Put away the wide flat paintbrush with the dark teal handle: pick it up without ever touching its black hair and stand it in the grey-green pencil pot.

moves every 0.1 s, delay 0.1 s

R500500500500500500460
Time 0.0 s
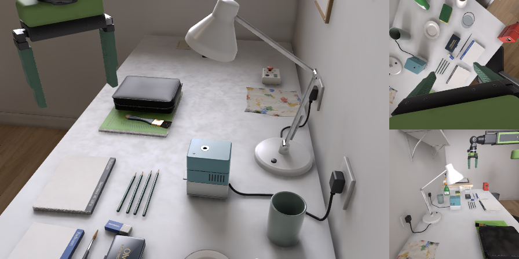C534 R452570379500600500420500440110e428503378

R501500507500499500460
R503500517501498501460
R505500533501495502468
R508500549502493504500
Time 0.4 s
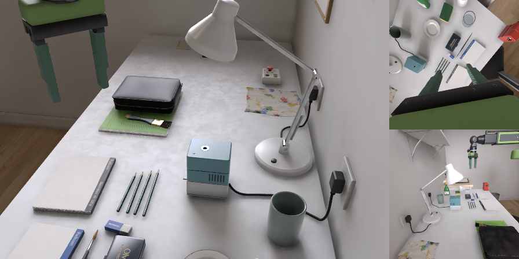C534 R453570383499600500421500439057e429503381

R509500562502491504500
R510499568503490505500
R510499571503490504500
R510499571503490504500
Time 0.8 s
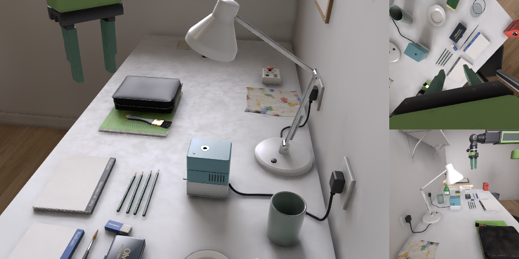C534 R456570403494600502428497431054e435503397

R510499572503490504500
R510499571504490504500
R510499571504490504500
R509498571504490504500
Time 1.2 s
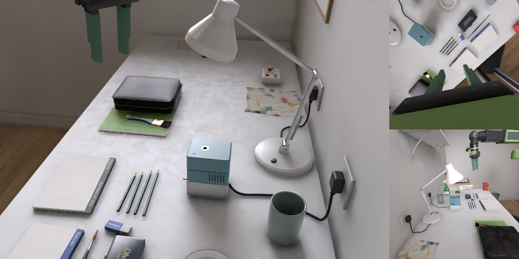C534 R458569425490599504436496424054e441503415

R509498571503490504500
R509498571503490504500
R509498572503490503500
R509498572504490503500
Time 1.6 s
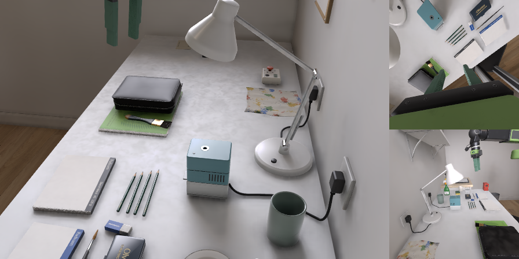C534 R460569447485599505444496417054e448503434

R508498572504490503500
R508498571504490503500
R508498571504490503500
R508498571504490503500
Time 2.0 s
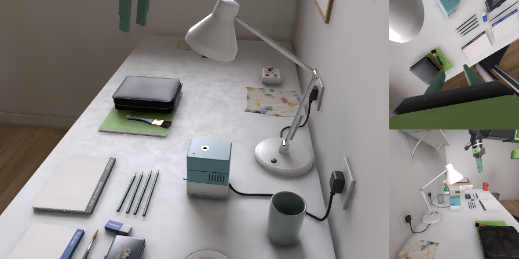C534 R462568469481598506454497411054e453503453

R508498571504491503500
R508498571504491502500
R507498565503492502500
R506498554503493502500
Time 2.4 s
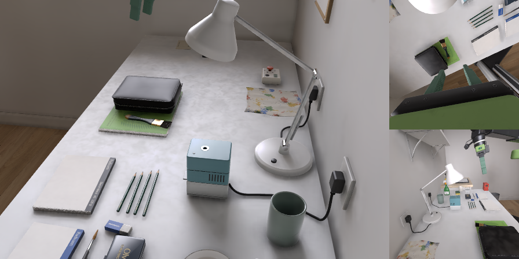C534 R464568491477597507463498407054e459503472

R504499538502495501500
R503499521
hold
hold
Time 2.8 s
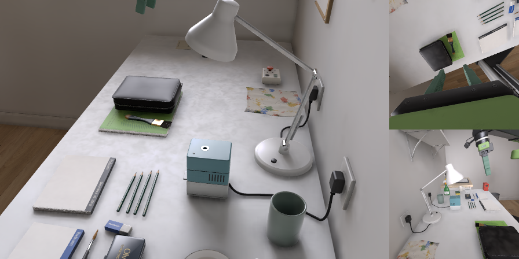C534 R465568500476597508467499406054e461503481

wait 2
R500501500
R500504500
R500508500e500508500
R500513500e501514500
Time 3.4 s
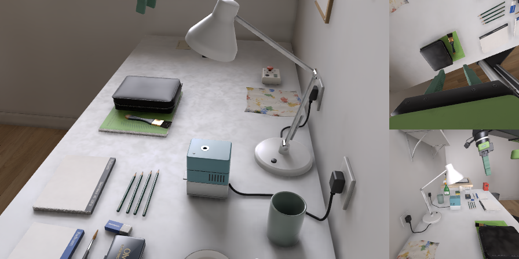C534 R465569500476597508467500406054e461504481

R500519500e501519500
R500524500e501524500
R500529500e499528500
R500534500e498530500
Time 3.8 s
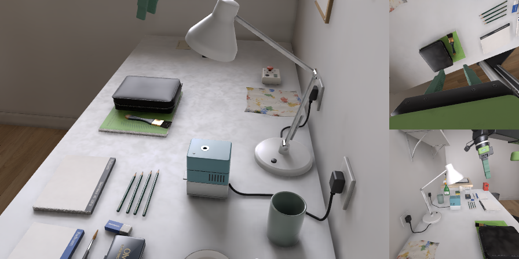C534 R465574500476597508467500406054e461510481

R500537499e497531501
R500537499e498531500
R500537499e499531500
R500538500e499531500
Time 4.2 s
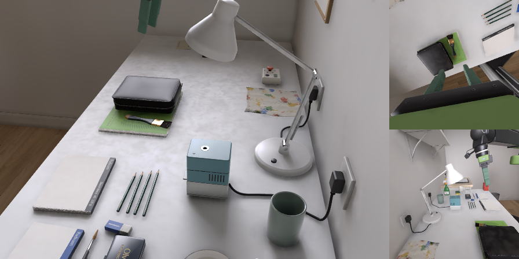C534 R465584500477597508467500406054e460520481

R500537500e500531500
R500537500e500531500
R500536500e501532500
R500536500e501532500
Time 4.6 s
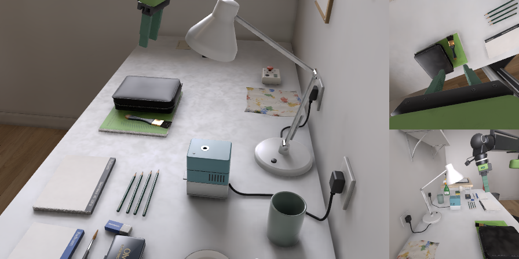C534 R465594500477597508467500406054e460530481

R500536500e501532500
R500537500e500532500
R500537500e500532500
R500537500e500532500
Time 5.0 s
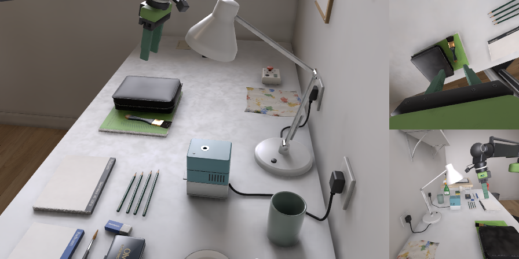C534 R465604500477597508467500406054e460540481

R500537500e500532500
R500537500e500532500
R500537499e500532500
R500536499e501532500
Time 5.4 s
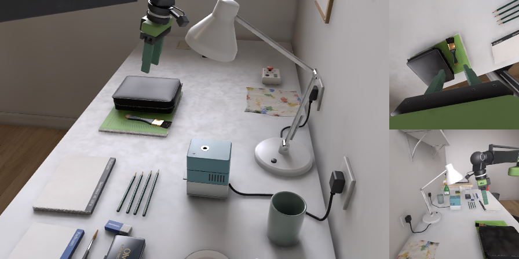C534 R465614501477597508467500406054e460550481

R501537499e500532500
R501537500e501532500
R500537500e500532500
R500537500e500532500
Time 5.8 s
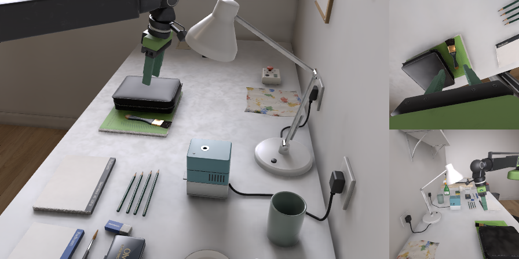C534 R465624500477597508467500406054e460560481

R500537500e500532500
R500537500e500532500
R500537500e500532500
R500537500e500532500
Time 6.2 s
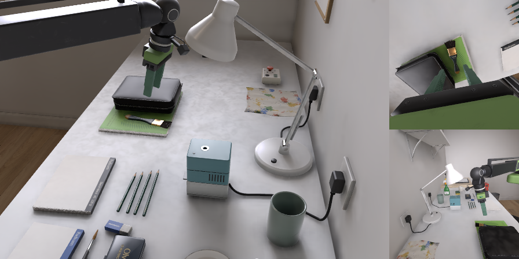C534 R465635500477597508467500406054e460570481

R500535500e501532500
R500532500e503532499
R500527500e504528499
R500521499e503522499
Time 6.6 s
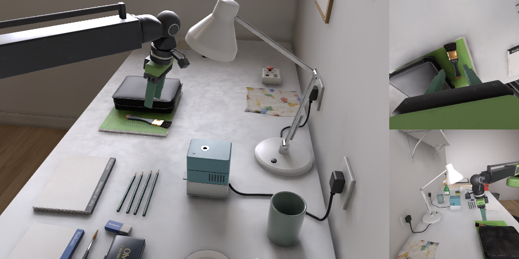C534 R465644501476597508467500406054e461580481

R500513499e502514499
hold
hold
hold
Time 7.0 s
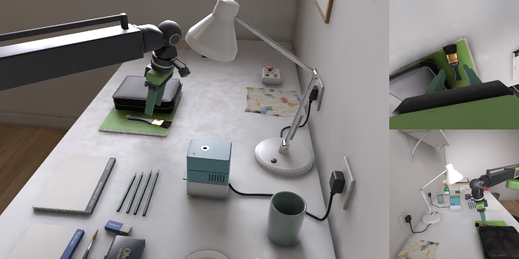C534 R465648500476597508467500406054e461583481

R501500500
R504500498
R506500495
R506500495
hold
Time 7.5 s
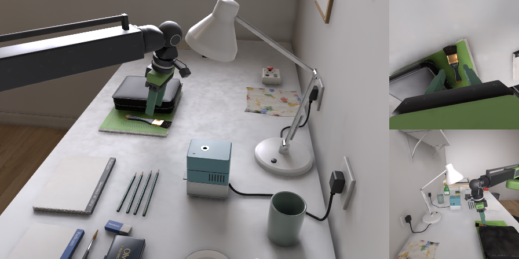C534 R466648500476597508467500406054e462583480

hold
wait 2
R500502500
R500509500e501509499
R500518500e500518499
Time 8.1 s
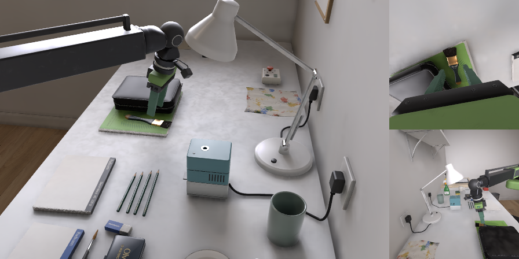C534 R467648499476597508467500406054e462584480

R500526500e500525499
R500529500e501529499
R500526500e501526499
R500517500e501517499
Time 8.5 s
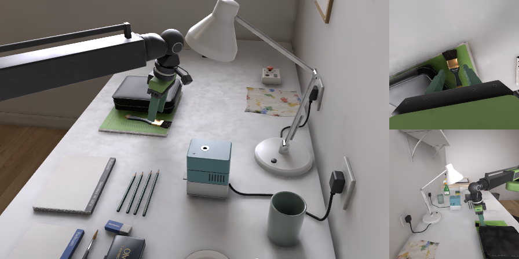C534 R467657499476597508467500406054e462592480

hold
hold
hold
hold
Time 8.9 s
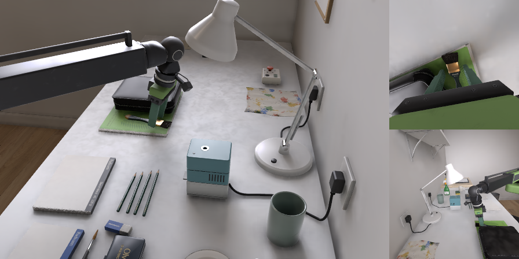C534 R467659499476597508467500406054e462594480

hold
R500501500
R500502500
R500504500
R500504499
R500505499
hold
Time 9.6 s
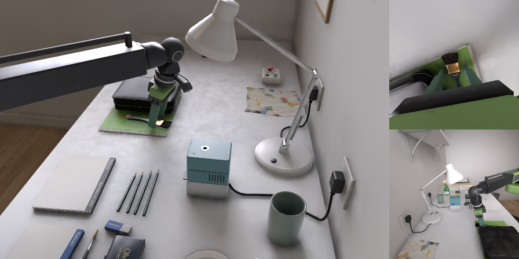C534 R467660499476597508467500406054e462595480

R500503500
hold
R500500500
hold
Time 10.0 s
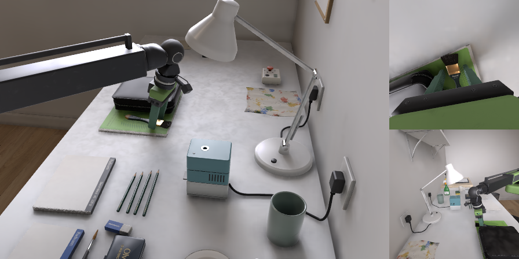C534 R467661499476597508467500406054e462596480

hold
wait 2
R500500500500500500468
hold
hold
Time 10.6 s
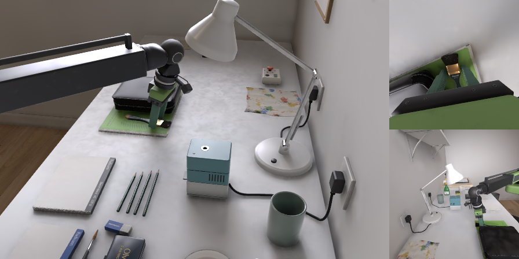C534 R467661499476597508467500406035e462596480

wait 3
R500498500
R500492500e500492500
R500483500e500483500
R500473500e502476499
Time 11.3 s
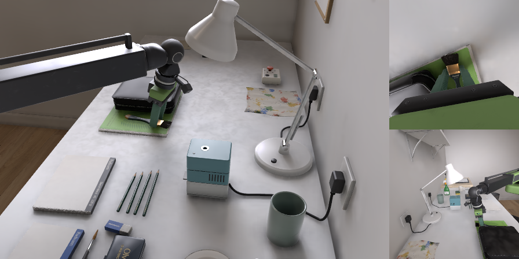C534 R467660499476597508467500406034e462594480

R500465500e504471499
R500462499e504469499
R500462499e503468499
R500462500e502468500
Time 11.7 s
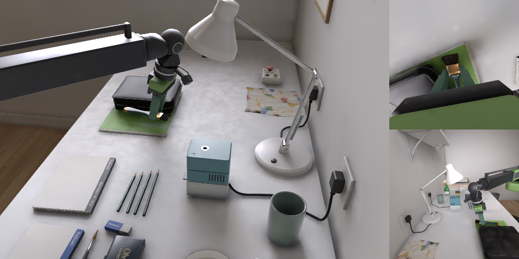C534 R467651499475596509467500406034e463585479

R500464500e500469500
R500469500e497469501
R500478500e497477501
hold
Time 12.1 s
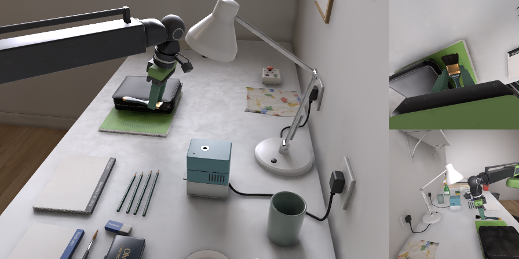C534 R467640499476597508467500406034e462575480

hold
hold
hold
R500501494501500496500
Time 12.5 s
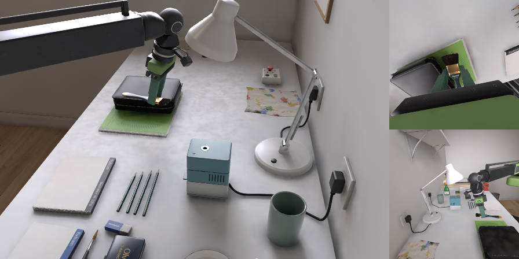C534 R467639499476597508467500406034e462574480

R502503487502501492500
R504504475504502486500
R508504466506503480500
R512501459507504477500
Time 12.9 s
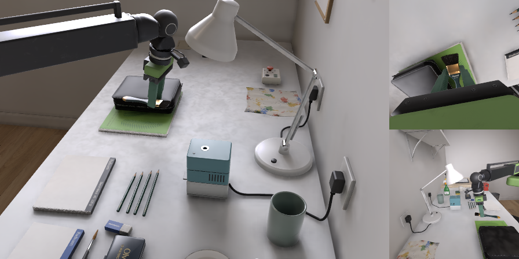C534 R469640492491599513466509406034e456574472

R516497455508504476500
R520493454509505476500
R523489454510506476500
R527484454511506476500
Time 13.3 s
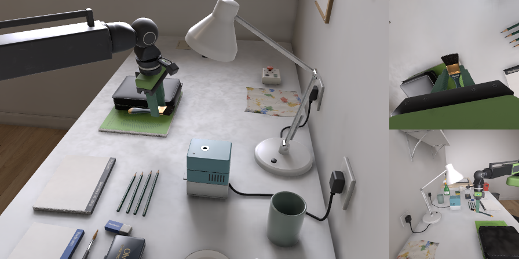C534 R474639480513597522465525410034e444574453

R529480455511507477500
R533476455511507477500
R536473456511507477500
R539469456510507476500
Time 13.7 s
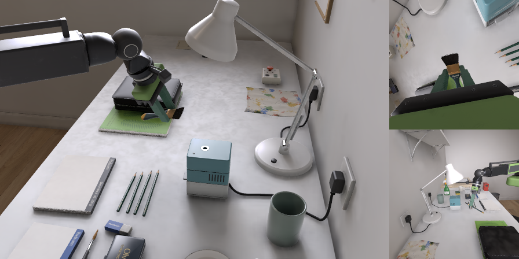C534 R484633466537587532468544416034e436574435

R542465456510507476500
R545462456509507475500
R548459456508506475500
R551457456505506474500
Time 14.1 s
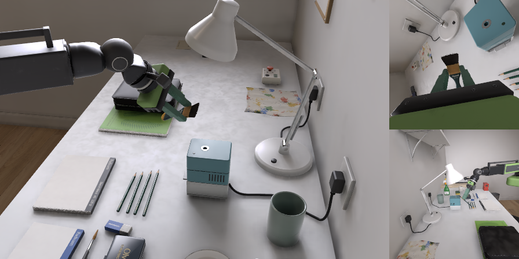C534 R498622453559571537475560424034e434574420

R553456455503505474500
R555457456500505475500
R557458456497504476500
R558462456493503477500
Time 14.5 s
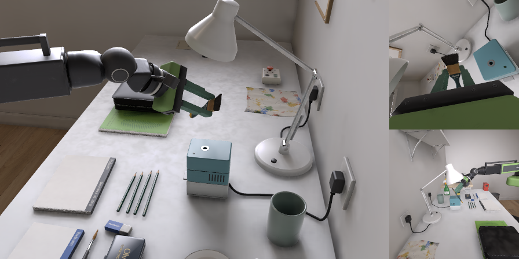C534 R515609440577553535488566426034e439574410

R559465456489503478500
R559471455485502480500
R558477454481501483500
R555484453478500487500
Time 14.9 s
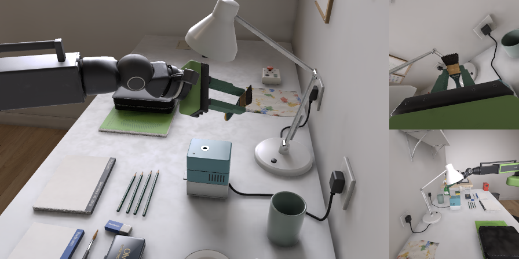C534 R533600427588539528501557418034e450574403

R551491451476500490500
R545499448475500494500
R539504445474500497500
R533510442474500501500
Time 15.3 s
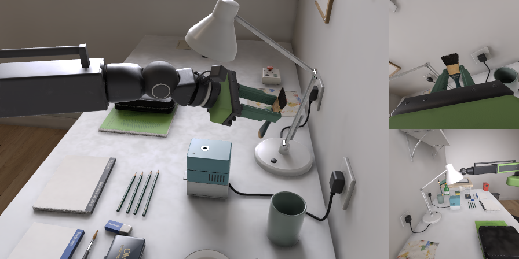C534 R548598412591536519506534406034e462574396

R528513439474501503500
R522515441477501505500
R516514446480502505500
R510512457485502505500
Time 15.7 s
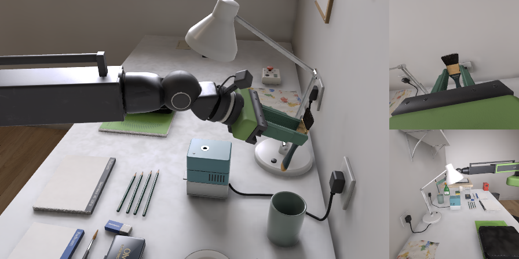C534 R556602394590542508505510401034e471574387

R505509468489502504500
R502505481
hold
hold
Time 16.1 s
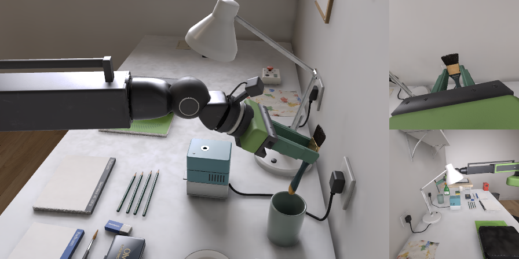C534 R558605386589546503503500400034e473574383

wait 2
R500500500
R500504500e500504499
R500511500e500511499
R500520500e501520499
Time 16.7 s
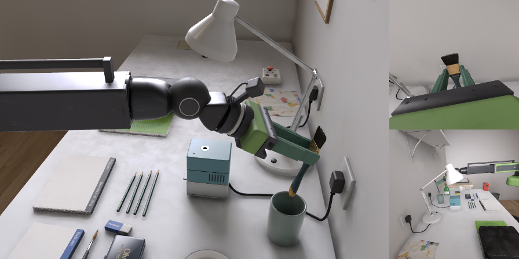C534 R558605386589546502503500400034e473575383

R500529500e501526499
R500536500e503530500
R500537500e503531500
R500537500e502531500
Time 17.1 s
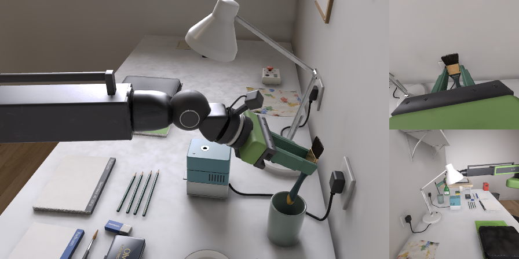C534 R558614386588547502503500400034e473584383

R500535500e501531500
R500535500e501531499
R500535500e501531499
R500533500e500531499
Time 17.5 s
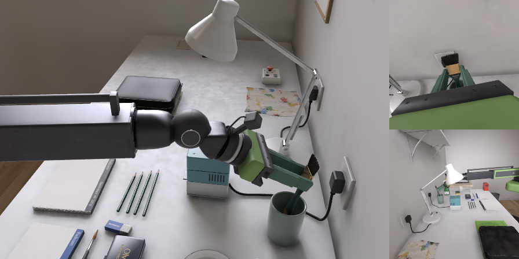C534 R558624386588547502503500400034e474594383

R500529500e499531499
R500522500e498526499
hold
hold
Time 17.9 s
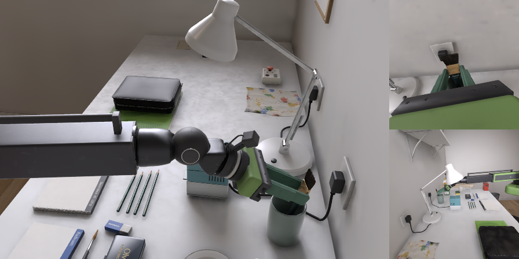C534 R558633386589546503503500400034e473602383

hold
hold
R500500500500500500528
hold
